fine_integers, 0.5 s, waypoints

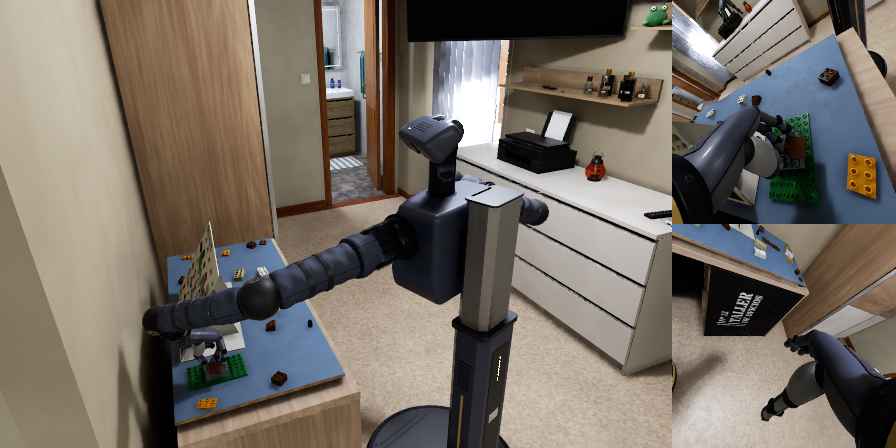R 388 -334 935, 0 0 -100, 86 50 0, 96, tips 15 -12 123, 21 106 124, 4 106 125, -13 107 122, -28 104 102. L 344 598 833, 0 -4 -100, -4 100 -4, 9, tips 5 -33 122, 29 -66 127, 5 -49 122, -10 -43 56, -22 -42 51. Base. Camera -677 967 1681, 71 -58 -40, -65 -76 -5
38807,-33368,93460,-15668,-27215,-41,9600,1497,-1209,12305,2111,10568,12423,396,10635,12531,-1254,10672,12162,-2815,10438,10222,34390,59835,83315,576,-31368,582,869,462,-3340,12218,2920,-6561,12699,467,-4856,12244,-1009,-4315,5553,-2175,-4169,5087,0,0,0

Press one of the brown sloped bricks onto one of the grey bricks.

38780,-33370,93465,-15841,-27140,65,9600,1492,-1200,12307,2113,10562,12425,393,10631,12533,-1256,10666,12164,-2816,10434,10224,34237,59878,83046,2077,-31203,646,42,1762,-5640,11418,2154,-4318,11909,510,-4312,11796,-1025,-4258,5570,-2127,-4166,5121,-1,0,13
